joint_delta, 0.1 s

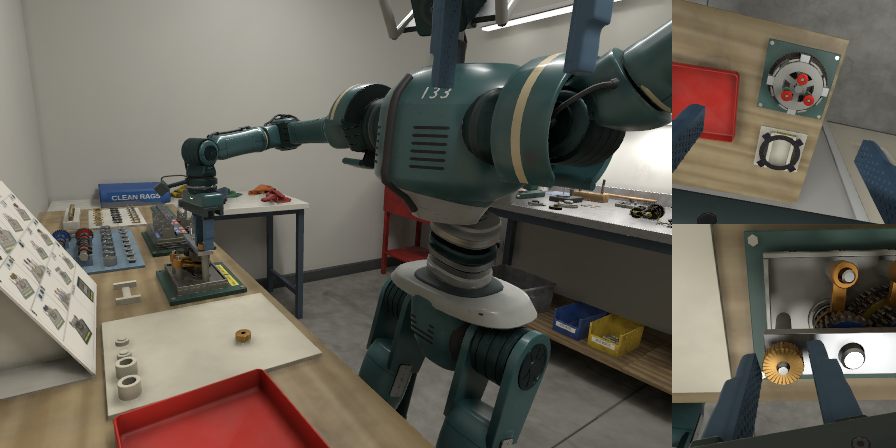R joints 61 83 -71 114 83 -82 -162, 367 -401 118, 0 0 -100, 22 -98 0, 35. L joints 5 126 29 117 -42 98 -141, 289 300 433, 0 0 -100, 0 100 0, 110. Torso joints 476. Base. Camera 564 515 379, -50 -83 -23, -86 51 3

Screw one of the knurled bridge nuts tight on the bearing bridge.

R552503444502502508450467 L500500500501500500500500 B500500500
